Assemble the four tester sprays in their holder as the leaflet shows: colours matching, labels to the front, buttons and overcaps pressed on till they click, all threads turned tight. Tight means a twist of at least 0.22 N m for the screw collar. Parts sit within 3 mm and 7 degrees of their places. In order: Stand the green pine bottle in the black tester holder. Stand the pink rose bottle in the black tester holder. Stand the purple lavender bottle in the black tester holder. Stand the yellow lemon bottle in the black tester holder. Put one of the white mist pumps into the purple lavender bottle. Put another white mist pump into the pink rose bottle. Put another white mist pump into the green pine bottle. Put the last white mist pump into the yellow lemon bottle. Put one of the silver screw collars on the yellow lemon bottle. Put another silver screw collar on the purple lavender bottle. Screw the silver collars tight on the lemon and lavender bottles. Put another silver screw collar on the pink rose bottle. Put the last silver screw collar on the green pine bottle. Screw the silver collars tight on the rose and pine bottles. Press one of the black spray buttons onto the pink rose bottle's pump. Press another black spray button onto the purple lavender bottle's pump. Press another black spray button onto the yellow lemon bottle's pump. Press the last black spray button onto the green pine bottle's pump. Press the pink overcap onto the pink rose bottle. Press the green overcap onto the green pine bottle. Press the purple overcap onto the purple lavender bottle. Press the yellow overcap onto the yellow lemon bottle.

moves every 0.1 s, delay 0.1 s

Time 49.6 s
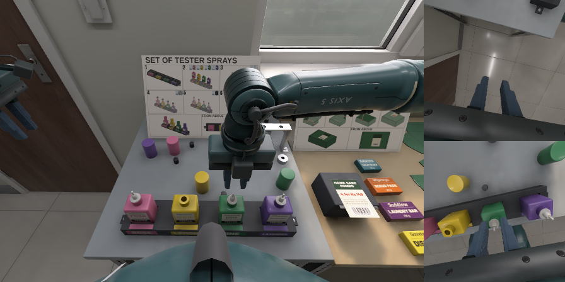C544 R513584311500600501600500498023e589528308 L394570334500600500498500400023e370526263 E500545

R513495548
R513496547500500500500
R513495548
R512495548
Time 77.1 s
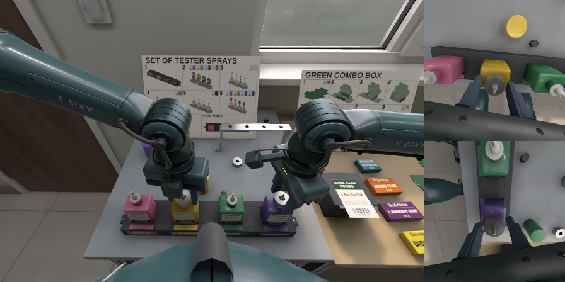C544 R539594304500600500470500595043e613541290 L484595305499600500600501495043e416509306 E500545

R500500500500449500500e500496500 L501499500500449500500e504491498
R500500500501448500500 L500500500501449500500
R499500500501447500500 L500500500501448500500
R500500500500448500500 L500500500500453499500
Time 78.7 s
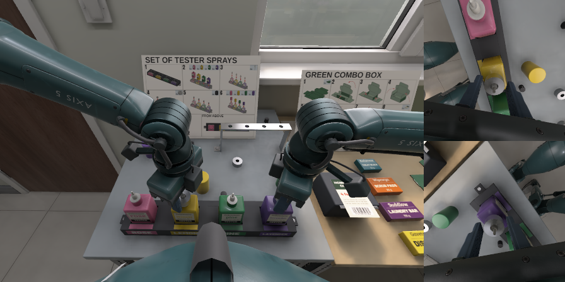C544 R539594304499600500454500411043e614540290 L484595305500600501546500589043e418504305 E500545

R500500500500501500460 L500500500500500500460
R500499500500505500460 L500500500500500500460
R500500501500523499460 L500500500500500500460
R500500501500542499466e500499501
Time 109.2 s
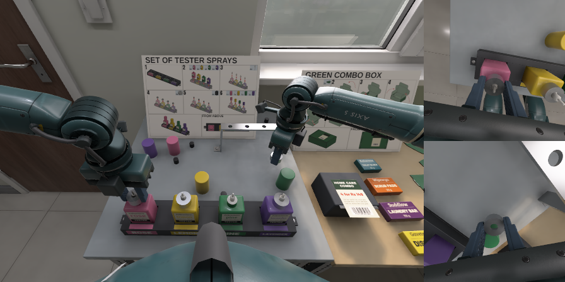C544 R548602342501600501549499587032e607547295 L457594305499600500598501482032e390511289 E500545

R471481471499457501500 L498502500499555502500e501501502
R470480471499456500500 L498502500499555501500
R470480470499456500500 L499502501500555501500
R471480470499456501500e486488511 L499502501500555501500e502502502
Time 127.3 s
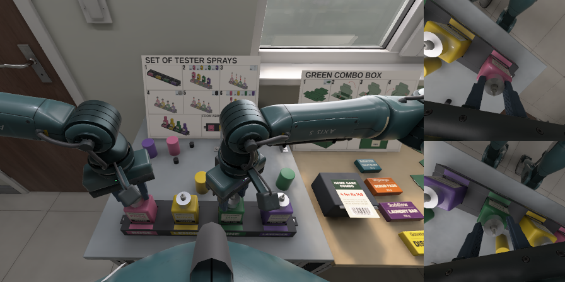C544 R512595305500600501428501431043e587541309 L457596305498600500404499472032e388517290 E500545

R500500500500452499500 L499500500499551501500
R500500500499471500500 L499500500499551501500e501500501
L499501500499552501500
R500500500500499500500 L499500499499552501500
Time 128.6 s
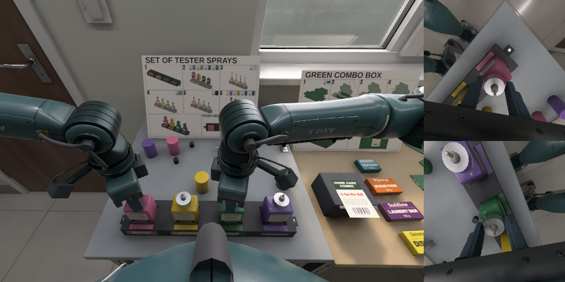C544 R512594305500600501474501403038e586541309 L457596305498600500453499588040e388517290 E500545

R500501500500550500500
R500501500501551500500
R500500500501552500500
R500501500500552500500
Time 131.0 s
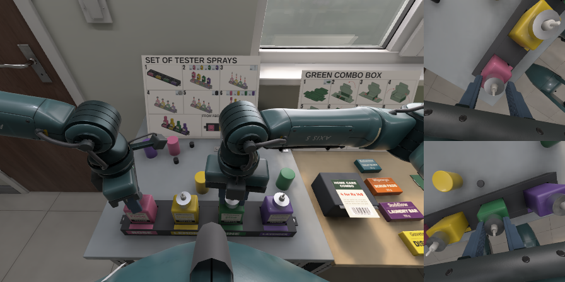C544 R512595305501600501599500487032e586548308 L457596305498600500537500407043e389515290 E500545

R500501500501551500500
R500501500501547500500
R500500500500531500500
hold
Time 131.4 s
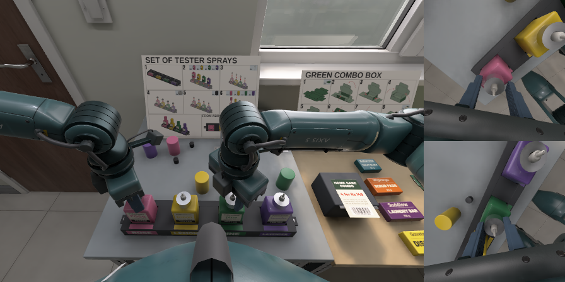C544 R512595305500600501554501416032e586551308 L457596305498600500552501415043e389515290 E500545

hold
hold
R500500500500499500511 L500500500500500500460
R500500500500496500500 L500500500500504500460
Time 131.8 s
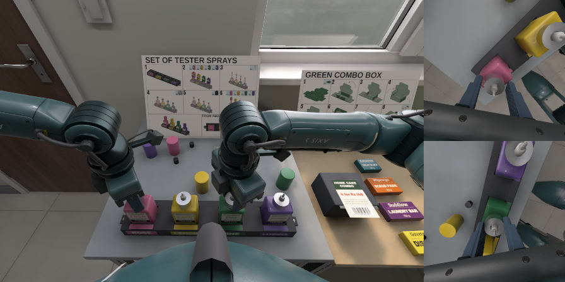C544 R512595305500600501546500411032e586551308 L457596305498600500552501415043e389515290 E500545

R500500500500478500500 L500501500500522500461
R500500500500459500500 L500501500499540500500
R500500500500450500500 L500501500499548501500e500500501
R500500501499448500500 L500501500499549501500
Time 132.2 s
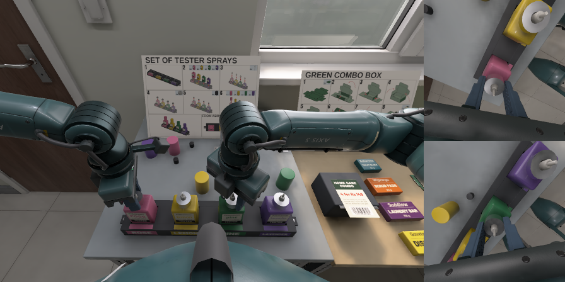C544 R512595305500600501579500439034e586550308 L457596305498600500513500401032e389516290 E500545

R500500500499448500500 L500501500499549500500e500500500
R500500500500448500500 L500501500499549500500
R500500500500448500500 L500501500499549501500
R500500500500448500500 L500501500499550501500e500501501
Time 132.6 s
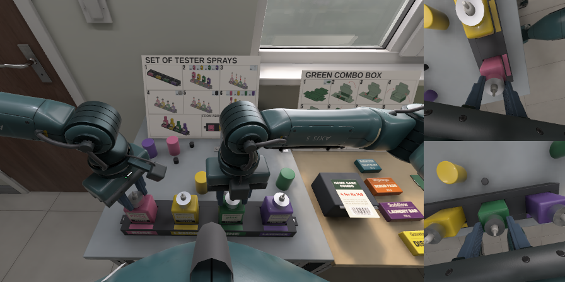C544 R512595305500600501599500513043e586548308 L457596305498600501442500419032e389516290 E500545

R500500500500448500500 L499501500499550501500
R500500500500447500500 L499501500499550501500
R500500500500448500500e500493501 L499501500499549501500e501499501
R500500500500448500500 L499501500499548501500
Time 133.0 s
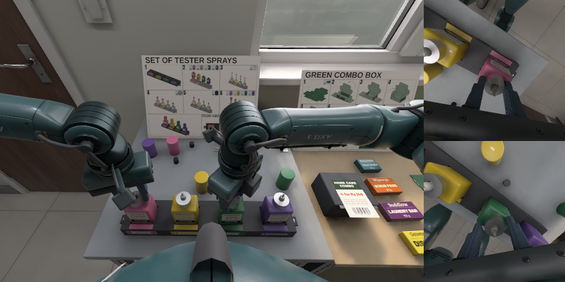C544 R512595305500600501559499581043e586546308 L457596305499600501402499481032e388517290 E500545

R500500500499448500500 L499501500499539502500
R500500500499448500500 L499501500499529502500
R500500501500449500500 L499501500499520501500
R500500500500449500500 L499501500500514501500
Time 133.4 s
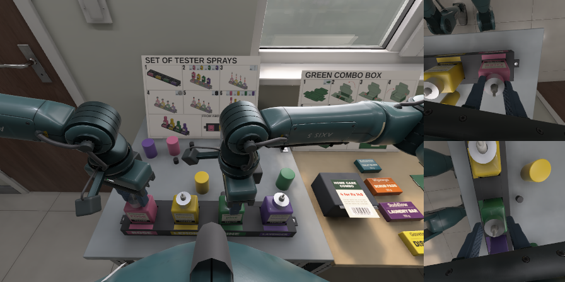C544 R512595305500600500493500600043e587544308 L457596305499600500405499532032e388517290 E500545

R499500500500448500500 L499501500500512502500
R500500500500450500500 L499501500500512502500
R500500500500462500500 L499501500500509501500e502497501
R500500500500476499500 L499501500500506501500
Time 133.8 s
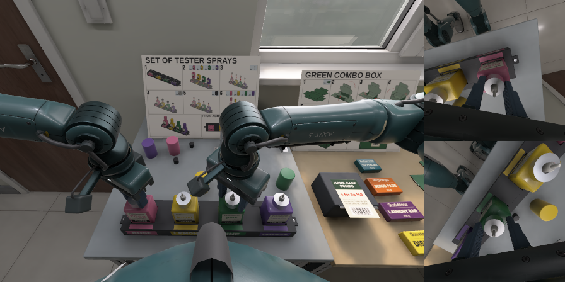C544 R512595305500600501421499561043e587543309 L457597305499600500414499550032e388518290 E500545

R500500500500510500500 L500500500500498500500
hold
hold
hold
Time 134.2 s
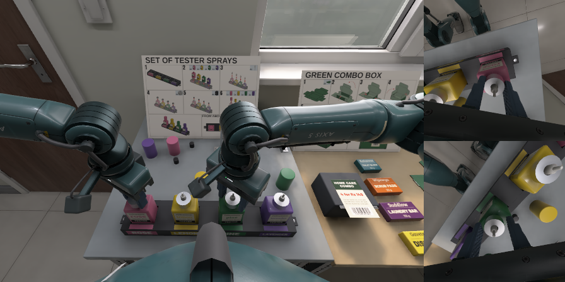C544 R512595305500600501423499563043e587543308 L457597305499600500413499550032e388517290 E500545

hold
L500500500500500500514
hold
hold
hold
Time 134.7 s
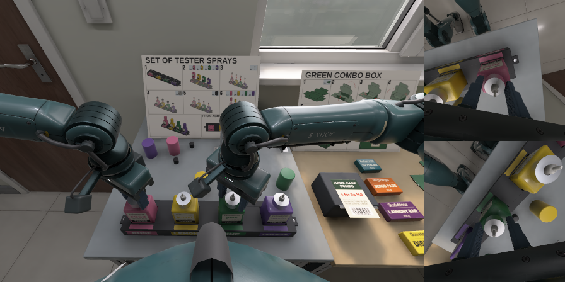C544 R512595305500600501423499564043e587543309 L457597305498600500413499550039e388517290 E500545

R500500500500493500500 L500494500
R500500500500478500500 L500484500500499500500
R500500500500467500500 L502481506500494500500
R500500500500463500500 L507488518500484500500
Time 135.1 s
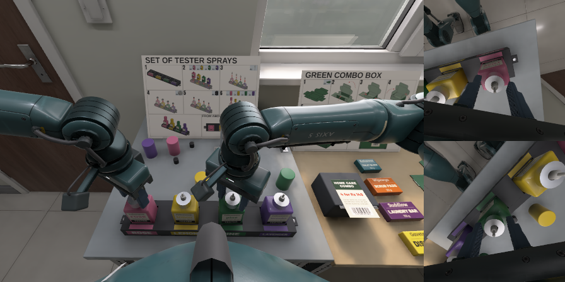C544 R512595305500600501414499551043e587543308 L457593305498600500413499549046e388516289 E500545

R500500500500463500500 L511499531500474500500
R500500500500462499500 L515508542500465499500
R500500500500470499500 L517513547500461499500
R500500501500485500500 L517515549500459500500e529505524
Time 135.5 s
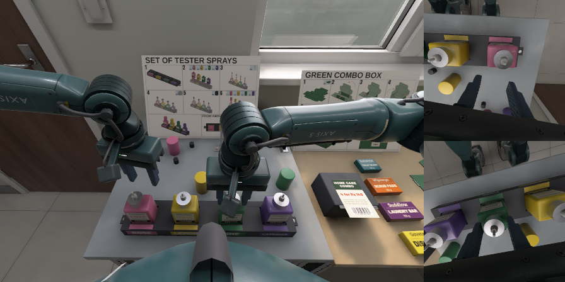C544 R512595305500600501400500496043e587542309 L462592317499600499401499514046e394515295 E500545

L517515548500459500500e531506523
R500500500 L518515549501459499500e531509521
L517515549501459499500e533511520
L517515549501459500500
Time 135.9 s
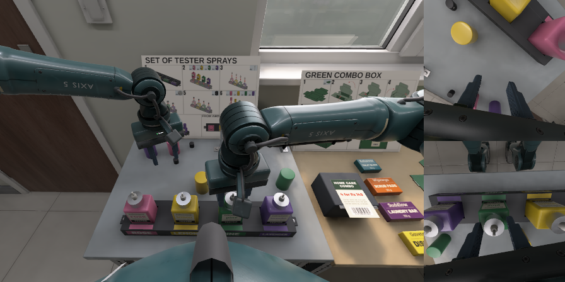C544 R512595305500600501401500483043e587542309 L470598339500600499412499453046e408518305 E500545

L517516550501459500500
L517516549501459500500
L516516547501460500500
L514517540501465500500
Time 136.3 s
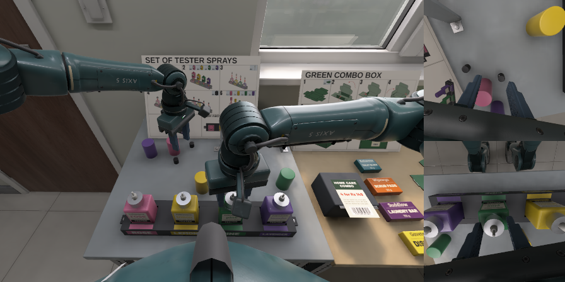C544 R512595305500600501401500483043e587542309 L478605361500600499457499410046e425526313 E500545

L510518530501473500500
L505517516501484500500
L501514506501492500500
hold
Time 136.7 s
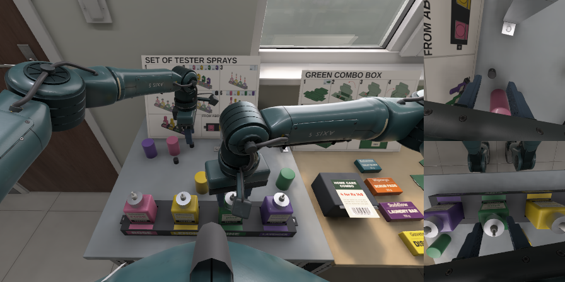C544 R512595305500600501401500483043e587542309 L482612374500600499496499400046e440535316 E500545

hold
L500500500
hold
R500500500500500500460 L500505501500500500487
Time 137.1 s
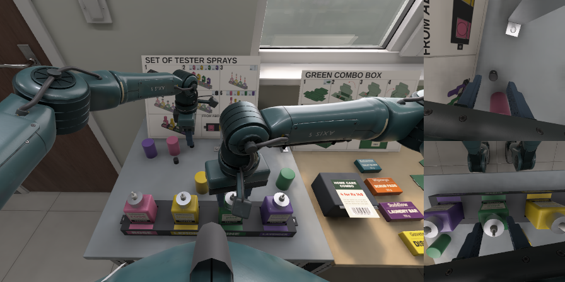C544 R512595305500600501401500483043e587542309 L482614374500600500498500400046e440536316 E500545

R501500500500500500460 L500515502
R501500501500511500462 L501522501
R500500501500532500500 L500519501
R500500500500548500500 L500513500
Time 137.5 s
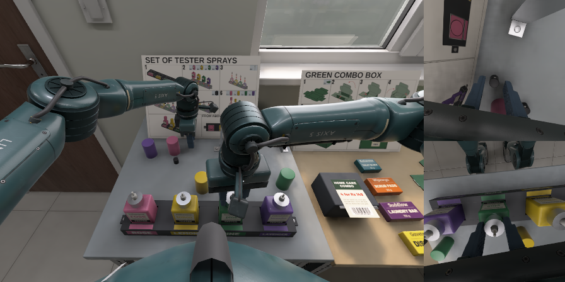C544 R512595305500600501400500497033e587542309 L482621374500600500498500400033e442540316 E500545

R500500500500552500500 L500506500
R500500500500553500500
R500500500500553500500e501500500
R500500500500552500500
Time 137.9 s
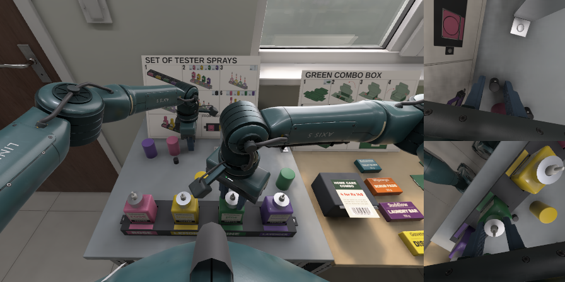C544 R512595305500600501428500569033e587544308 L482623374500600500498500400033e443543316 E500545

R500500500501552501500
R500501500501554501500
R500500500500553500500
R500500500500553500500
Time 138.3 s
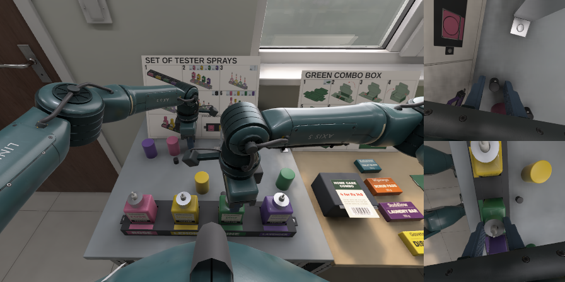C544 R512595305500600501500499600033e587545308 L482623375500600500498500400033e443543316 E500545

R500501500501553500500
R500500500501552500500
R500500501500553500500
R500501501500553500500
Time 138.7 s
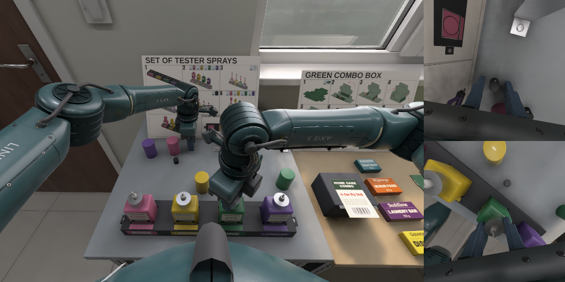C544 R512596305500600501565499576033e587547308 L482623374500600500498500400033e443543316 E500545

R500501500501553500500
R500500500501553500500e500501500
R500500500501553500500
R500500500500548500500
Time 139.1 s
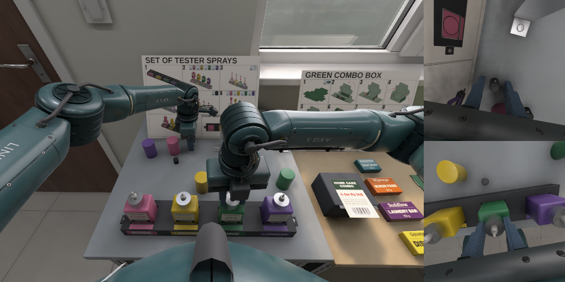C544 R512596305500600501600500495033e587549308 L482623374500600500498500400033e443543316 E500545

R500500500500537500500
R500500500500526500500
R500500500500518500500
R500500500500513500500
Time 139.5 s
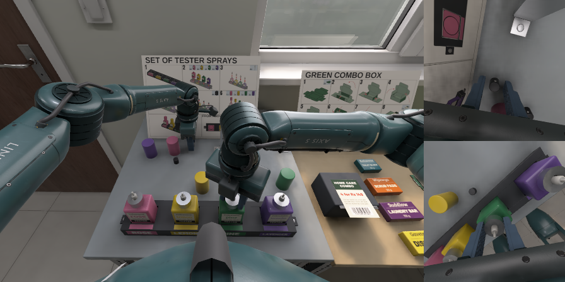C544 R512596305500600501585500447033e586551308 L482623374500600500498500400033e443543316 E500545

R500500500500511500500
R500500500500511500500
R500500500500511500500
R500500500500511500500
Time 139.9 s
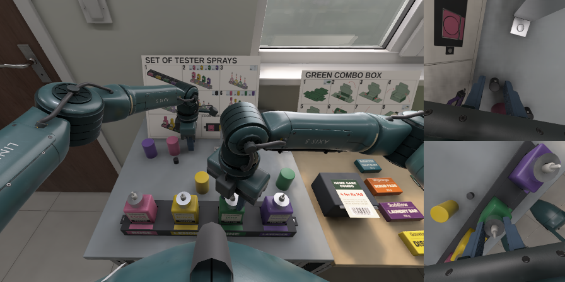C544 R512596305500600501574500432033e586551307 L482623375500600500498500400033e443543316 E500545

R500500500501512500500
R500500500501512500500
R500500500500511500500
R500500500500511501500
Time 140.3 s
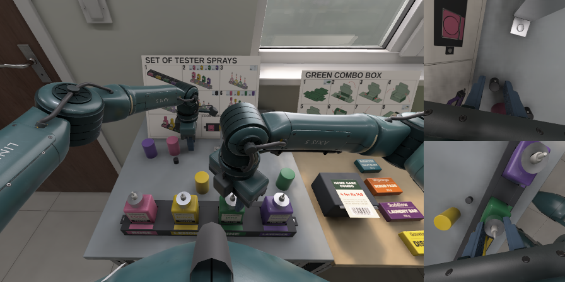C544 R512596305500600501561500421033e586552307 L482623375500600500498500400033e443543316 E500545

R500500500500512500500
R499500500500511500500
R500500500500498500500
hold
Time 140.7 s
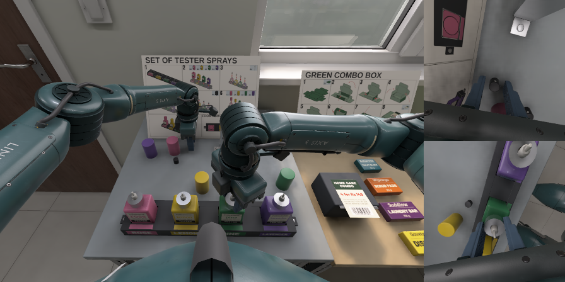C544 R512596305500600501550500413033e586552307 L482623374500600500498500400033e443543316 E500545

hold
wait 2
R500500500500500500513 L500500500500500500479
hold
hold
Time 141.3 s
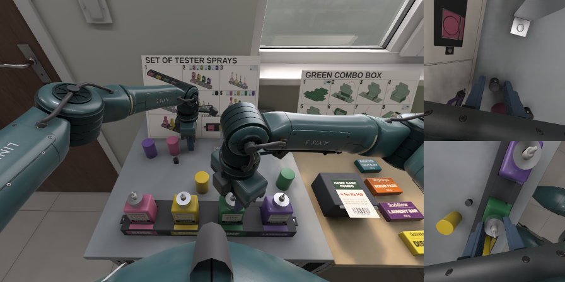C544 R512596305500600501554500416034e586552307 L482623374500600500498500400028e443543316 E500545

hold
R500498500
R500489500
R501480502500499500500e500482503 L500500500500500500493
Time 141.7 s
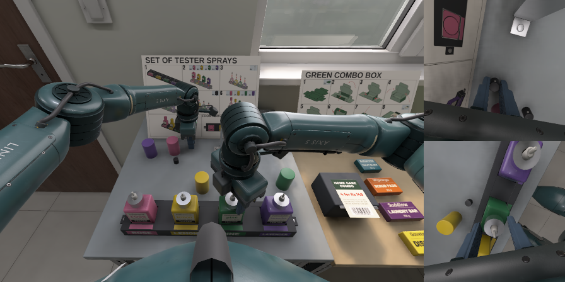C544 R512595305500600501554500416046e586552307 L482623374500600500498500400017e443543316 E500545

R506480512501496498500e505473503
R511485523502493497500e507478500 L500499500
R516490535503490496500e508486498 L499491499500502500500
R521494544504488495500 L498481495500506500500
